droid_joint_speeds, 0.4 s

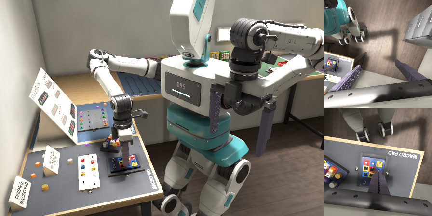R joints 108 19 -110 104 -77 73 -75, 405 -43 834, 0 0 -100, 41 91 0, 3. L joints 3 135 16 94 137 -101 14, 343 398 1126, 0 0 -100, 0 100 0, 128. Torso joints 266. Base. Camera 857 723 1492, -58 -69 -43, -76 65 -1

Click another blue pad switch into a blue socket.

[0.00, 0.00, 0.00, 0.00, 0.00, 0.00, 0.00, 0.86, 0.00, 0.00, 0.00, 0.00, 0.00, 0.00, 0.00, 0.00, 0.001, 0.000, 0.000, 0.000]
